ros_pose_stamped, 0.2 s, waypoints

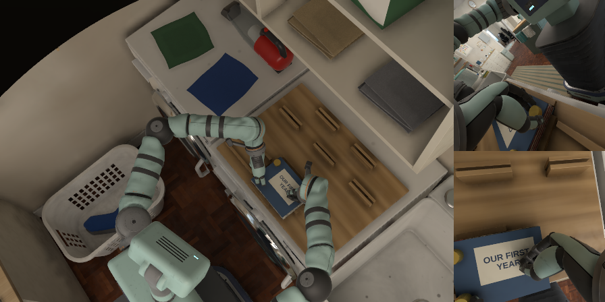R 554 63 911, -41 66 -62, 33 -53 -78, 0, tips 13 32 103, 18 40 105, 4 36 103. L 512 180 913, 0 0 -100, 41 91 0, 21, tips 16 -23 104, 20 -56 105, 5 -56 105. Base. Camera 276 -300 2485, 12 37 -92, 79 -60 -13
right_pose: {position: {x: 0.5538, y: 0.0631, z: 0.9106}, orientation: {x: -0.866, y: -0.247, z: 0.120, w: 0.418}}
right_gripper: {position: 0.0000}
right_thumb: {thumb_x: 0.0126, thumb_y: 0.0319, thumb_z: 0.1031}
right_index: {index_x: 0.0178, index_y: 0.0403, index_z: 0.1049}
right_middle: {middle_x: 0.0039, middle_y: 0.0359, middle_z: 0.1027}
left_pose: {position: {x: 0.5123, y: 0.1803, z: 0.9128}, orientation: {x: 0.207, y: 0.978, z: -0.001, w: 0.002}}
left_gripper: {position: 0.0209}
left_thumb: {thumb_x: 0.0164, thumb_y: -0.0226, thumb_z: 0.1044}
left_index: {index_x: 0.0200, index_y: -0.0559, index_z: 0.1052}
left_middle: {middle_x: 0.0046, middle_y: -0.0563, middle_z: 0.1045}
base: {forward: 0.0000, left: 0.0000, turn_left: 0.000}

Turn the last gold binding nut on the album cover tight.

right_pose: {position: {x: 0.5539, y: 0.0637, z: 0.9077}, orientation: {x: -0.865, y: -0.243, z: 0.120, w: 0.423}}
right_thumb: {thumb_x: 0.0123, thumb_y: 0.0353, thumb_z: 0.1020}
right_index: {index_x: 0.0175, index_y: 0.0386, index_z: 0.1046}
right_middle: {middle_x: 0.0037, middle_y: 0.0400, middle_z: 0.1047}
left_pose: {position: {x: 0.5124, y: 0.1800, z: 0.9130}, orientation: {x: 0.209, y: 0.978, z: -0.002, w: 0.001}}
left_gripper: {position: 0.0240}
left_thumb: {thumb_x: 0.0153, thumb_y: -0.0213, thumb_z: 0.1044}
left_index: {index_x: 0.0200, index_y: -0.0572, index_z: 0.1053}
left_middle: {middle_x: 0.0046, middle_y: -0.0585, middle_z: 0.1047}
base: {forward: 0.0000, left: -0.0001, turn_left: 0.000}
